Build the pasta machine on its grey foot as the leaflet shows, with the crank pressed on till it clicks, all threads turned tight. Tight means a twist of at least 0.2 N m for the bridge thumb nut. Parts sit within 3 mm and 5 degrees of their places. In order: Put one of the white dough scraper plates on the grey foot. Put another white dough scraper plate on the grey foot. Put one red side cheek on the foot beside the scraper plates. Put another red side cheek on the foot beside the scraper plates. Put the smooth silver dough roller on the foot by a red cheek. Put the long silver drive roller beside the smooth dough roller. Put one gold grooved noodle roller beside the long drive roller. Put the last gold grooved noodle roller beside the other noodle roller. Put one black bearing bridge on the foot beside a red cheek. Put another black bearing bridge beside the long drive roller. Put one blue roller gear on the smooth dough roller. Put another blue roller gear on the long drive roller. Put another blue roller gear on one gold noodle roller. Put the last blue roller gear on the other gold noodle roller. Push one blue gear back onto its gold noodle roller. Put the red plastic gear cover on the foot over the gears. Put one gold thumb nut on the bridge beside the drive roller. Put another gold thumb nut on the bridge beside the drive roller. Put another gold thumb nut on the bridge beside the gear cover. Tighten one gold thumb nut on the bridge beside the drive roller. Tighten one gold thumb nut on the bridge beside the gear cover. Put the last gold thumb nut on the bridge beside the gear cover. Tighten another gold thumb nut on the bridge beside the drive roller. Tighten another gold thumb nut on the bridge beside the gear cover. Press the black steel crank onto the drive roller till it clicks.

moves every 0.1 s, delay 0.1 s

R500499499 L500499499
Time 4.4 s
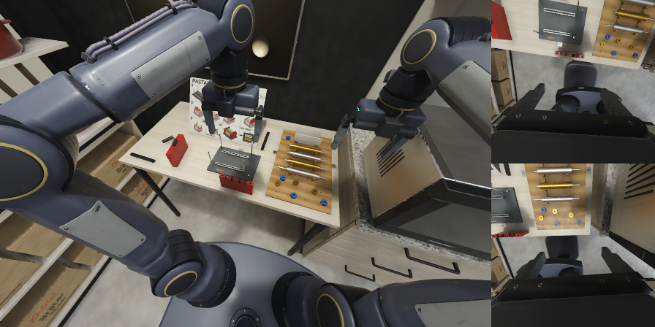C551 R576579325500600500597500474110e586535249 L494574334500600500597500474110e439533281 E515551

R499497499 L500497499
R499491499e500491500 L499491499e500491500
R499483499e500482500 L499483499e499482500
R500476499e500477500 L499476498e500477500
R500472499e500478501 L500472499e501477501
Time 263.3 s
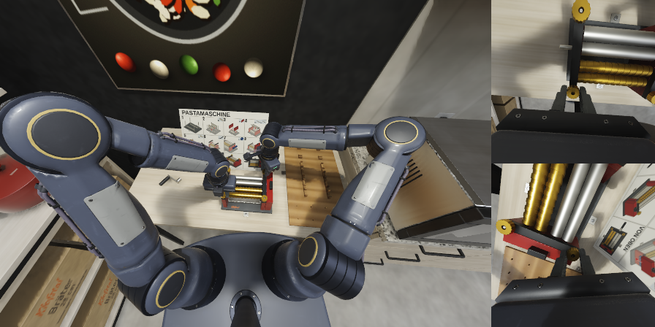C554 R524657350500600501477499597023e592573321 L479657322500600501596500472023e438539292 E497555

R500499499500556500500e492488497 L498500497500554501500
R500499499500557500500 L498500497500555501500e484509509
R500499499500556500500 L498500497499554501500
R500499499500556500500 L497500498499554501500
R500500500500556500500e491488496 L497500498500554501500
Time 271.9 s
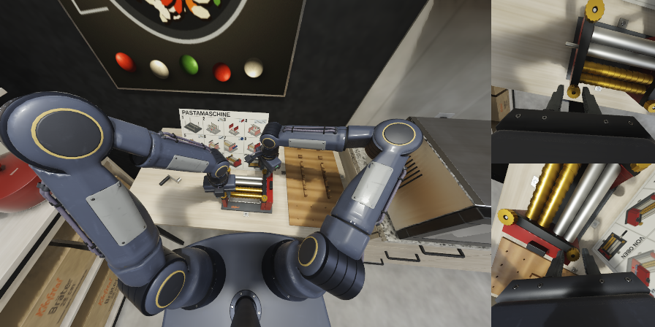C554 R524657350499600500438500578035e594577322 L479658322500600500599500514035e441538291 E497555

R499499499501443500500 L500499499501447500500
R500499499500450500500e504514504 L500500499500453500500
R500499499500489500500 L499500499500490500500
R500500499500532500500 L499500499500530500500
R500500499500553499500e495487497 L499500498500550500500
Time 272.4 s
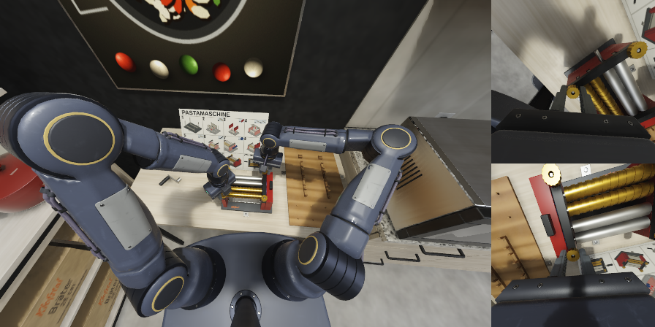C554 R524657350499600500408499539024e595581323 L479658322500600500582500557024e445536289 E497555

R500500499500556499500 L499500498500554500500
R500500499500557499494e494487497 L499500498500555500494
R500500499500558499500 L499500498500555500500
R500500499500557499500e492487498 L498500498500554501500
R500500499500556500500 L498500498500554501500
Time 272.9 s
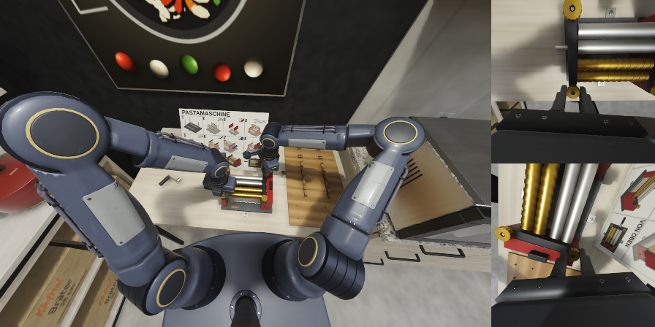C554 R524657350500600500477500597023e593575322 L479658322500600501596500473023e439538291 E497555

R500500499500556500500 L498500498499554501500
R500500499500557500500e492488497 L498500498500555501500
R500500499500557500500 L498500498500554500500
R500500499499558500500 L498500498500555501500e484510509
R500500499499557500500 L498500498500555501500
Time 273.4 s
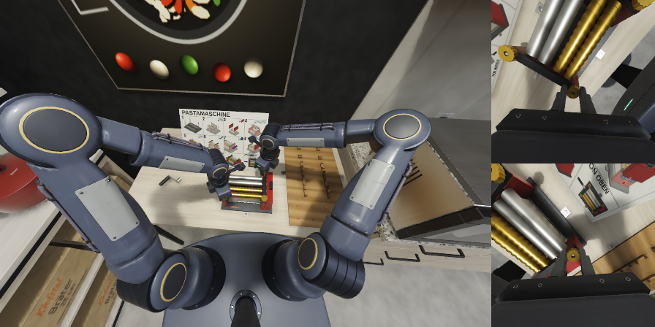C554 R524658350500600500579500561023e588566319 L479658322500600500521500402023e431543296 E497555

R500500499500556500500e491489496 L498500498500554501500
R500500499500556500500 L498500498500554501500
R501500499500556500500 L498500498500553501500
R501500499500556500500e489489496 L498500498500554500500
R501500499500557500500 L498500499500555500500
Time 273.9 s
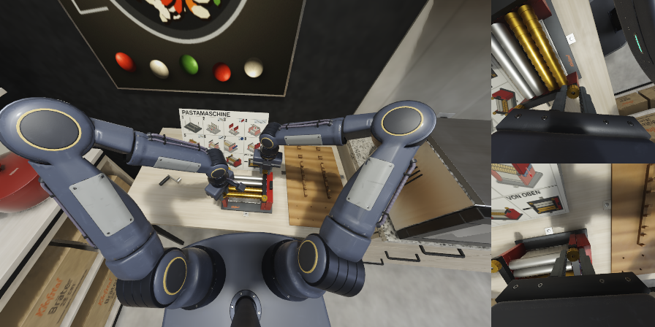C554 R524658350500600500596500473023e584560317 L480658322501600500438501422023e426546299 E497555

R501500499500556500500 L498500499500554501500
R501500499499556500512e489490496 L498500499500554501512
R501500499499557500500 L498500499500555501500
R501500499500550499500e490493497 L498500499500547501500
R499499499500510499500 L498500499500508500500
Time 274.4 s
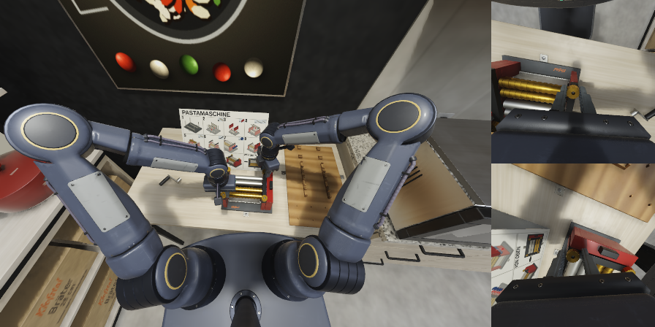C554 R524658350500600500520500402035e577554314 L479658322500600500401500514023e419553303 E497555

R499499499500469500500 L498500499500469500500
R500499499500447500500 L500500499500449501500
R501499499500443500500e513513507 L501499499500444501500
R500500499500443500500 L501499499500443500500
R500500499500443501500 L500499499501443500500
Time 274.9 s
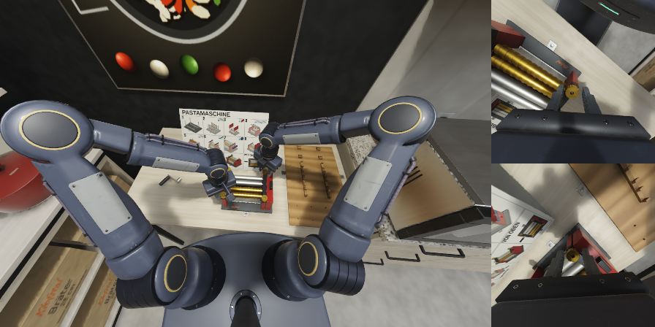C554 R524658350500600500585499447035e581559316 L479658322500600500421500438035e424548300 E497555

R500500499500442500500e512514506 L500500499500442500500
R500499499500443500500 L500499499500443500500
R500499499500443500500 L500499500500443500500
R500499499500444500500e510514506 L500499499500444500500e511493495
R499500499501445500500 L500500499500444500500
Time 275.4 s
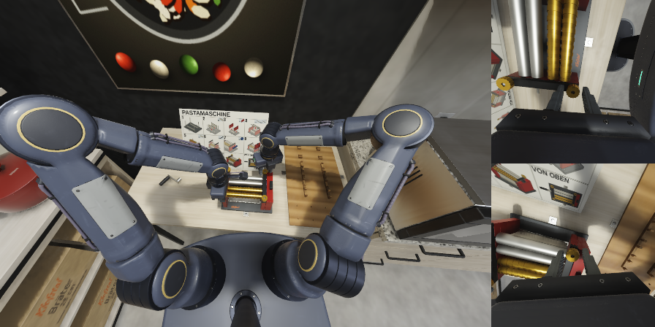C554 R524658350500600500589500547035e587565319 L479658322500600500514500401035e431543296 E497555

R499500499500443500500e510516506 L500500499500443500500
R500499499500443500500 L499499499500444501500
R500499499500443500500e509515505 L500499499500444500500
R500500499500444500500 L500500499501444500500
R500500499500444500500e507515505 L499500498500443500500
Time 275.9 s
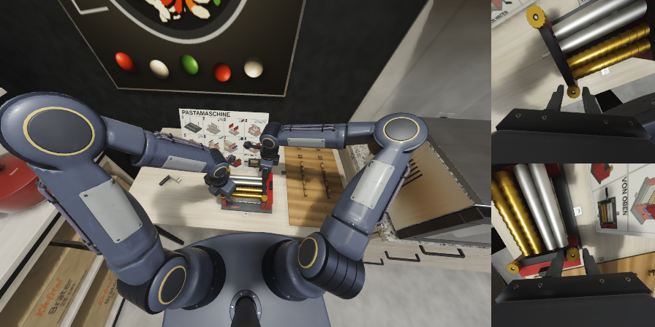C554 R524658350500600500515500599035e591571321 L479658322500600500588500453035e436540293 E497555

R500499499501443500500 L500499499500443500500
R499499499501444500483e507515504 L500499499500444500483
R499500499500444500500 L500499499500444500500
R500500499500448500500 L500500499500448500500
R500499499500467500500e504509502 L499500499500468500500
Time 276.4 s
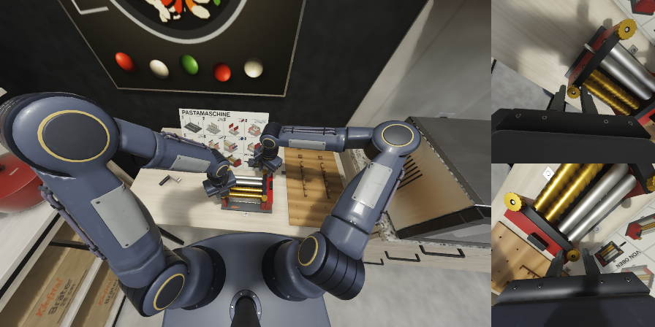C554 R524658350499600500417500555026e595580323 L479658322500600500580500560024e446536289 E497555

L499500499500488500500
R500499499500498500500
R500499499500500500492 L498500499500500500494
hold
hold
R500499498500524500500 L498500499500524500500
